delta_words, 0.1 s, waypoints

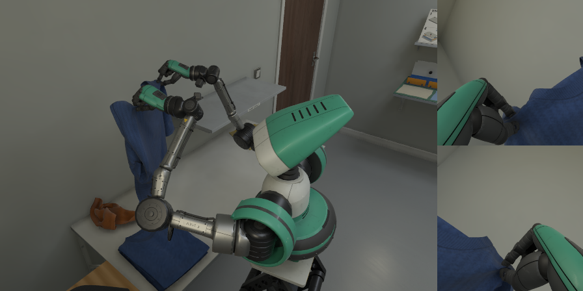R -250 432 1199, -81 57 12, -56 -82 9, 0, tips 14 31 124, 18 44 123, 6 45 63, -10 43 56, -22 42 51. L -284 432 961, -77 56 31, 52 83 -21, 0, tips 14 -34 124, 17 -50 125, 6 -45 63, -10 -43 56, -22 -42 51. Base. Camera 1170, -1 53 85, 100 2 0

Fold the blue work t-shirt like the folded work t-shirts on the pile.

R right 0t503522493i503483491m500500500r500499501l501499501 L up 1 near 1 tipaway 0 open 1t504480493i504520491m500501501r500500500l501501501 B495493507
